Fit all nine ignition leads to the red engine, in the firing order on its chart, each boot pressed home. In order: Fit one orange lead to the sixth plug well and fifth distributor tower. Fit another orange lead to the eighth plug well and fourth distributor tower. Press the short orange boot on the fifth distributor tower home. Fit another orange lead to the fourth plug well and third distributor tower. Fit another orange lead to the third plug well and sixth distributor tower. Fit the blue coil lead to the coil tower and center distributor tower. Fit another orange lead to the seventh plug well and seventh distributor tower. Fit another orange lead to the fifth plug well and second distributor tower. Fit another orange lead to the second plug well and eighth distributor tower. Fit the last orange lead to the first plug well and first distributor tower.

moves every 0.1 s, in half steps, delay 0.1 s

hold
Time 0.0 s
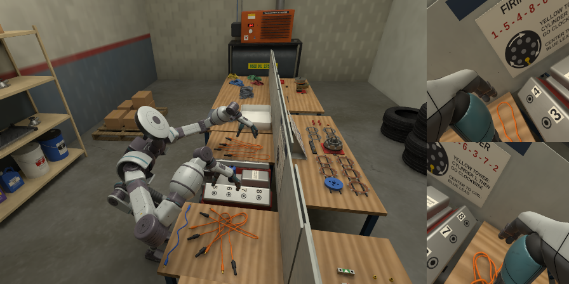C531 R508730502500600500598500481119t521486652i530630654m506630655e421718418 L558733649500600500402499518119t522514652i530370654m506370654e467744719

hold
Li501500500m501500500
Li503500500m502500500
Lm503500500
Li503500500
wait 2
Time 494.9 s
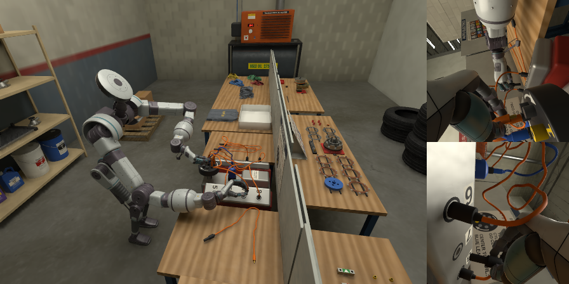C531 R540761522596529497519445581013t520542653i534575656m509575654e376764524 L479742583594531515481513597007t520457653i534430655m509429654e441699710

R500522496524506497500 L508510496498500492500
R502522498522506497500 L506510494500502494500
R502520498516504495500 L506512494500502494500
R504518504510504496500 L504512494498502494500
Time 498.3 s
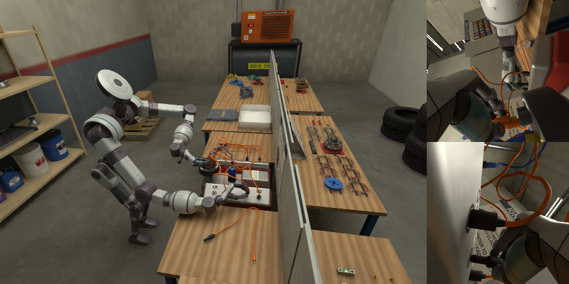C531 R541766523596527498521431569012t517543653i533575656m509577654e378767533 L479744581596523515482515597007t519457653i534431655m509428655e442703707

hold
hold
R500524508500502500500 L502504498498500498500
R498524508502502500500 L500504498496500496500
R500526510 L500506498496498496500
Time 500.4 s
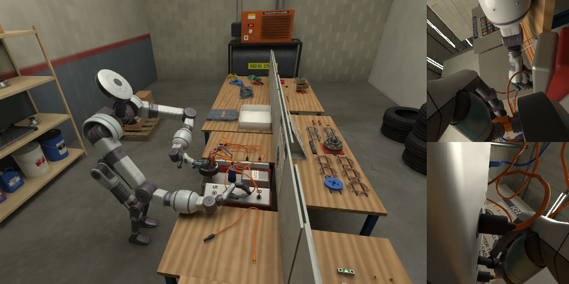C531 R542770525595532499524431568006t515549651i534574655m509577655e378767533 L478747580598514515482524595007t518457653i534431655m509428655e440710705

R500524506498502492500 L506506502498500500500
R496520506498502494500 L508508504494500502500
R494518504500500494500 L510510506492502502500t505478493i498511496m499512495
R492516502500500496500 L510512506490502502500
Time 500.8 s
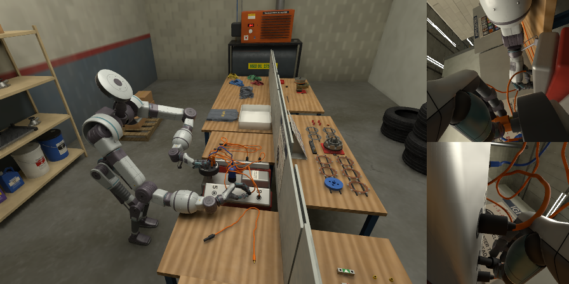C531 R542770525595532499524431568009t517548651i534575656m508579655e378767532 L478747581598515515482527595007t518457653i534431655m509428655e439711706

R490514502498500498500t505502500 L510510506492500502500
R490510502498498500500 L508510506t505479493
R490508502
R488508502500498502500
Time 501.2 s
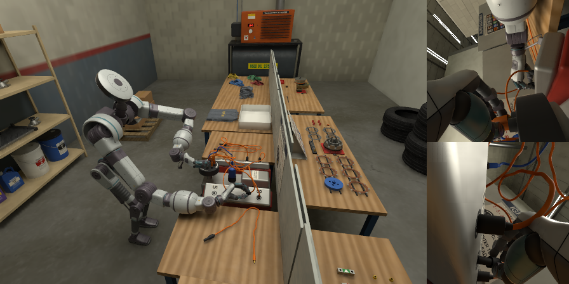C531 R541769524595532500523431568010t519548652i534575656m508579656e377767531 L479747581598517513482531593007t517457653i535431655m509427656e439712707

R486506502500498504500t502501500m501493498 Lt506480494
R486504500500498506500
R490508500500498508500t500501500
R492512500500498508500t501501500e492502490
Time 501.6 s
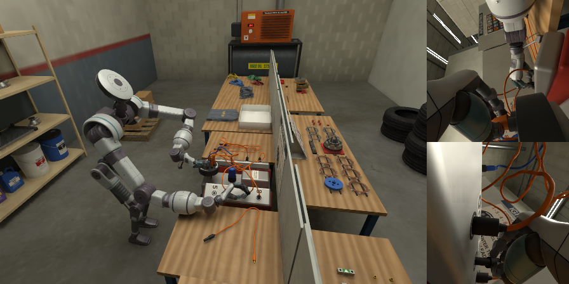C531 R539768524594533502523430568008t521548652i534573655m509580656e376767529 L479747581598516513482531593007t518457653i535431655m508427656e439712707

R494514502500498508500
R496518506500496508500
R498522506500496508500
R498524506500496510500
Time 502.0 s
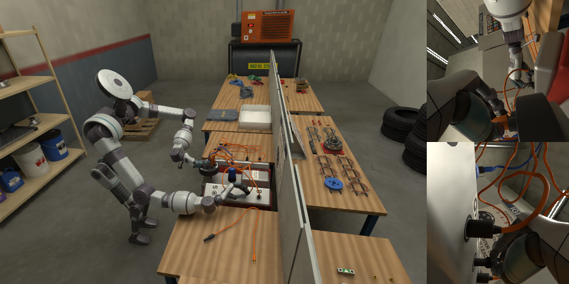C531 R539768524593537504524430568008t521549652i534572655m509582657e376766528 L479747581598516513482531593007t518457653i535431655m508427656e439712707

R498524506t501502500i499496499m500490496
Rt501503499
Ri499495499m500487495
Rt500503499i499494498
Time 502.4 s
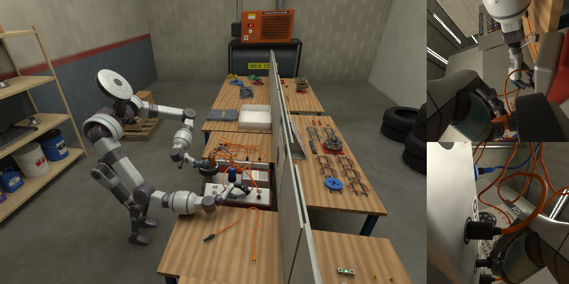C531 R539769525592539506525430567007t522551651i533572655m508584658e376766527 L479747581598516513482531593007t518457653i535431655m508427656e439712707

Rt500503499m501486494
Rt500503499i499494498
R500512498t500503499i499493498
R502502496t501504499m501485494
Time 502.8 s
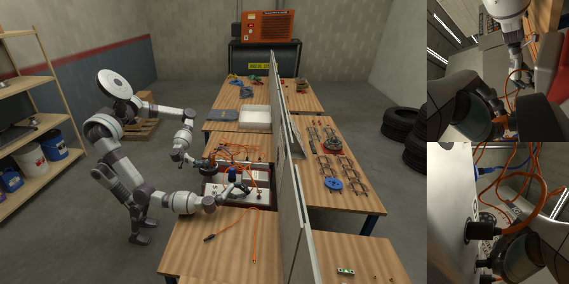C531 R539769525592539506525430567004t522553650i533571655m508584658e376765527 L479747581598516513482531593007t518457653i535431655m508427656e439712707

R502500496t501500500i499497499m501488495
Rt500490502i500505500m501496497
Rt499481503i501513501m500510502 L504508502
Rt499482503i501513501m500510502
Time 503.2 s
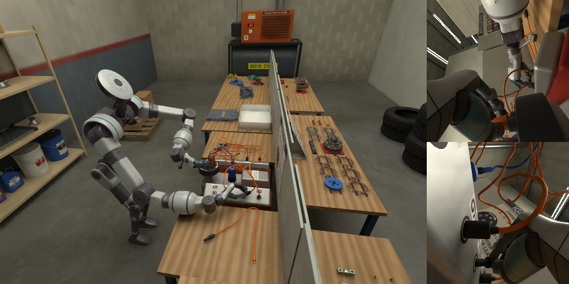C531 R539769524591540506526431568004t522549651i533571654m509574653e376765525 L479747581598516513482531593007t517457653i535431655m508427656e439712707

Rt500489501i500511500
Ri500507500
Ri500503500
Rt500499500i500499500
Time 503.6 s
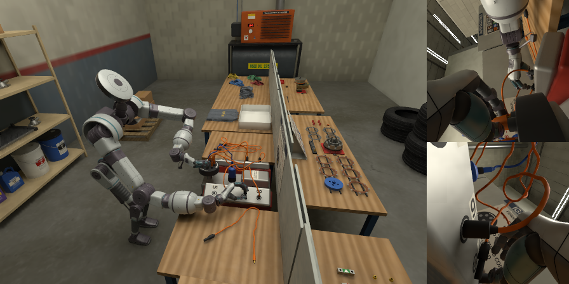C531 R539769524591540506526431568029t521535653i534585654m509582655e376765525 L479747581598516513482531593007t517457653i535431655m508427656e439712707

R502502500494494504500
R502500500488488510500i500498500
R502498496484484513500
R502500496481480515500i500499500
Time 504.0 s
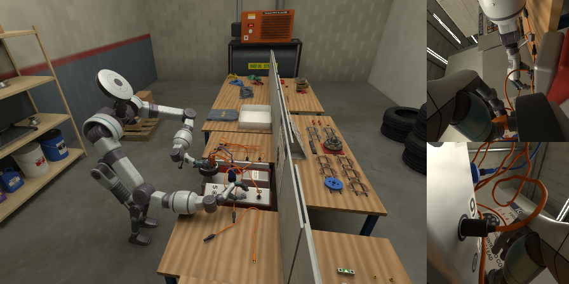C531 R539768525589544508524437573028t521534653i534583654m509582655e378760520 L479747581598516513482531593007t517457653i535431655m508427656e439712707

R502500496482480513500
R502500496486484512500
R502504498492490508500
R502502498496496504500
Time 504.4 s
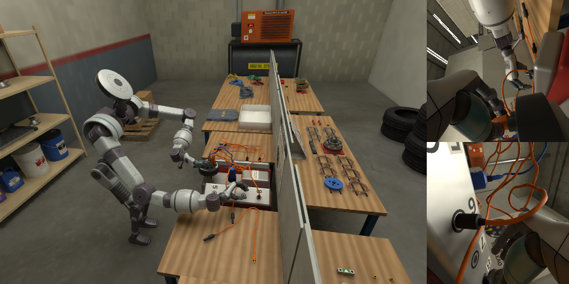C531 R539769524584552513520447582028t521534653i534582654m509582655e382754515 L479747581598516513482531593007t517457653i535431655m508427656e439712707

hold
Rt500501500m500498500
Rt500504500i500496500m500495500
Rt500505500m500494500
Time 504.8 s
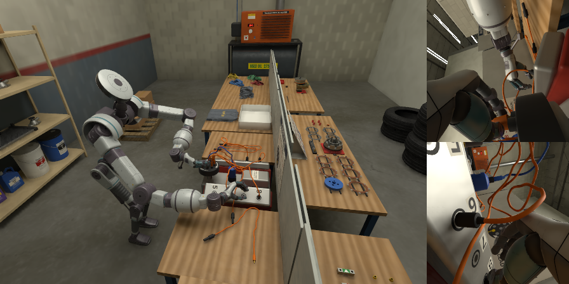C531 R539769524583554514519449584027t521534653i534582654m509581655e383752514 L479747581598516513482531593007t517457653i535431655m508427656e439712707

Ri500495500m500494500
Rt500504500i500495500m500494500
Rt500504500i500495500m500494500
Rt500504500i500495500m500494500
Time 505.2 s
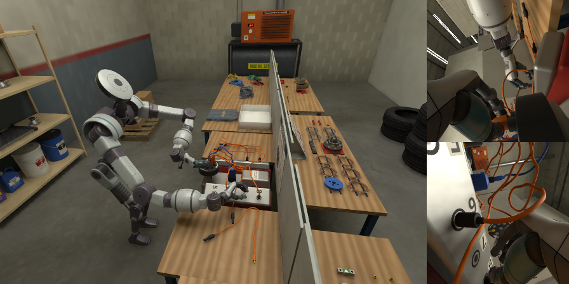C531 R539769524583554514519449584015t522540653i534576655m509573655e383752514 L479747581598516513482531593007t517457653i535431655m508427656e439712707

Rt500504500i500495500m500494499
Rt500504500i500495500m500494499
Rt500504500i500495500
Rt500504500i500495500
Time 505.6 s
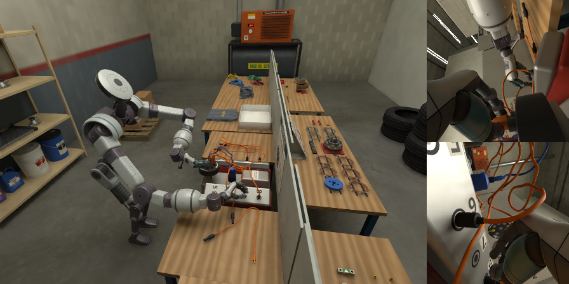C531 R539769524583553514519449584003t522544653i534570655m509566654e383752514 L479747581598516513482531593007t517457653i535431655m508427656e439712707

Rt500504500i500495500
Rt500504500
Ri500499500m500501501
Rt500504499i499498499m500498500
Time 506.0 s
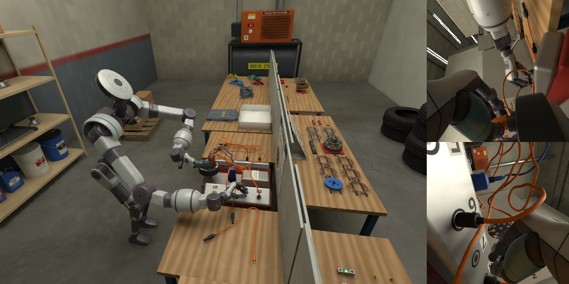C531 R539769524583554514519449584000t522549653i534565655m509565654e383752514 L479747581598516513482531593007t517457653i535431655m508427656e439712707

Rt500509497i499495498m500495498
Rt501514495i498492497m499492496
Rt501509497i499495498m500495498 Lt506479493
Rt500501500i500499500m500499500 L502508502t507471489i496515494m499516492
Rm501500500 L498508500500498502500m499517492
Rm500500499 L496506498500496502500t507471489i496516494
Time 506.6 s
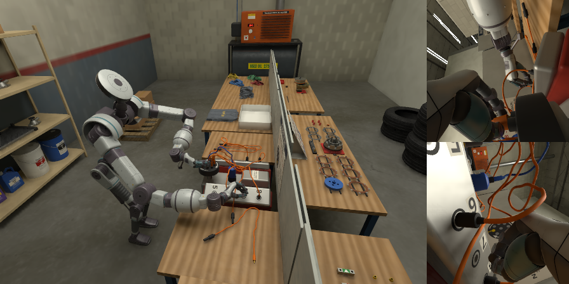C531 R539769524583554514519449584000t522551653i534564654m509563654e383752514 L479747581598516514482531593007t517456653i535431655m508427656e439713707

L496506498502494500500t507471489
L496510498
Rm500499500 L496514500
L498514502500500502500e500502498
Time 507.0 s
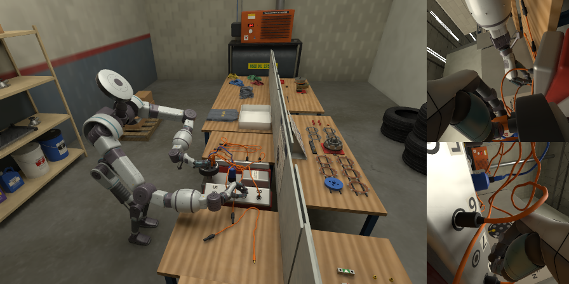C531 R540769524583554514519449584000t522551653i534564655m509564654e383752514 L478748581597516517479530593007t517456653i535431655m508427656e439714705

L498516504
L498520504
Rt500502499 L498522504
L498524504
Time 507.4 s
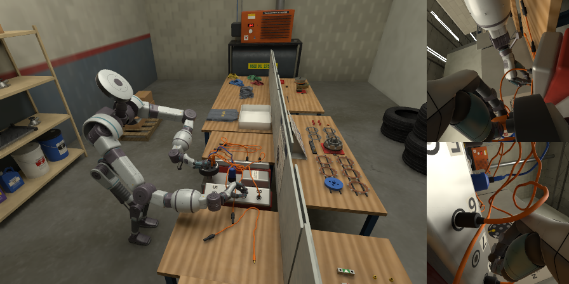C531 R539769524583553514519449584000t522551653i534564655m509564654e383752514 L478749581597516516479531593006t516456653i535431655m508427656e439714705

L498526504
L500526506
L500524506
hold
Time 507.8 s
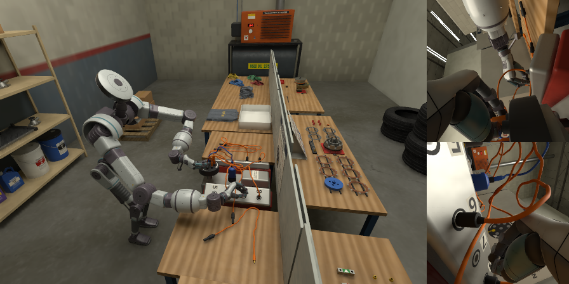C531 R539769524583553514519449584000t522550653i534564655m509564654e383752514 L478750581597516516480531593005t514454652i535430656m508426656e438715705

hold
hold
L500522508494500502500t511468486i495520491m499521489
L498524512490500500500t514456477i494526487m498527485
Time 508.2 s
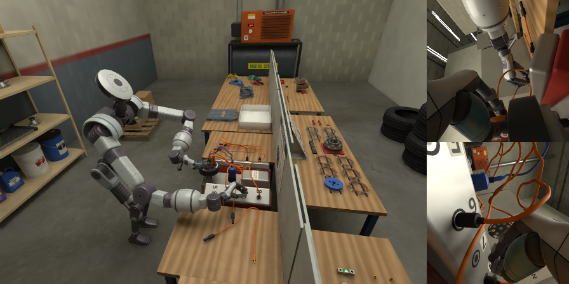C531 R539769524583553514519449584000t522550653i534564655m509564654e383752514 L478750581597516516480533592005t513453651i534430656m508426656e438716706

L494526510496498492500t514455476i493527487m498529484e494516500
L492526506506498488500t514456476i494528486
L492524500516498495500
L494524496522498505500
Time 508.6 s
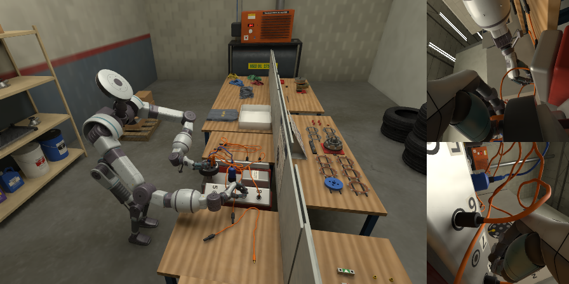C531 R539769524583554514519449584000t522550653i534564655m509564654e383752514 L478751581598508516482534592003t513451651i536430655m510425657e438717704

L498520496520500515500
L502518496515500523500
L506518500505500526500t514455476i492528487m497530484e504484508
L510520506493500524500e499492516
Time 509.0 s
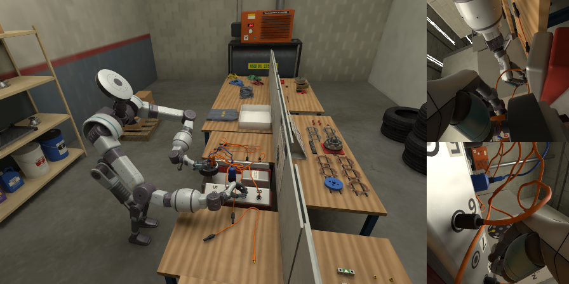C531 R539768525583553514519449584000t522550653i534564655m509564654e383752514 L478750581597518518478525594003t513452651i535430655m509426656e439713704

L508520510486500514500
L506520512484500503500
L500522510490500494500
L496522508500498488500
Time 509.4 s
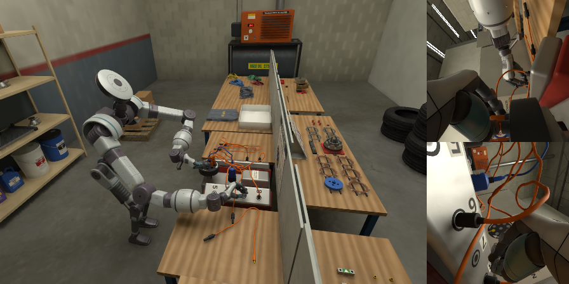C531 R539769524583553514519449584000t522550653i534564655m509564654e383752514 L478751581597521515478535591002t511450650i533429656m509425657e437716707

L498522504508498492500
L498520502512500498500
L500518502512500502500
hold
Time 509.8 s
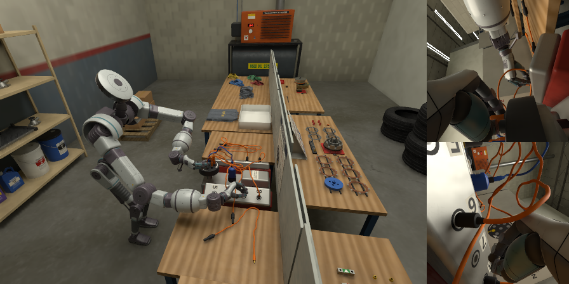C531 R539768524583553514519449584000t522550653i534564655m509564654e383752514 L478751581597516516480532592003t512450650i533429656m508425657e438717706

hold
hold
L502514502
L504510498
L504502498e504490496
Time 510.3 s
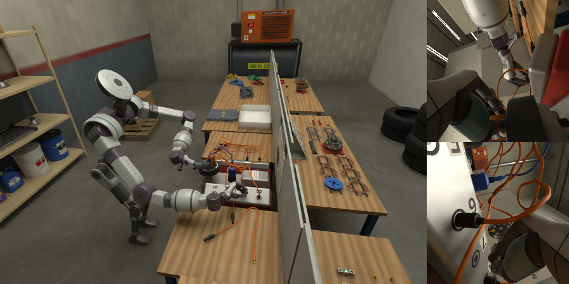C531 R539769524583553514519449584000t522550653i534564655m509564654e383752514 L478751581597516516479532593003t512450650i533429656m508425657e438717705

L502498500e504488498
L502498500502500502500
L502498500
hold
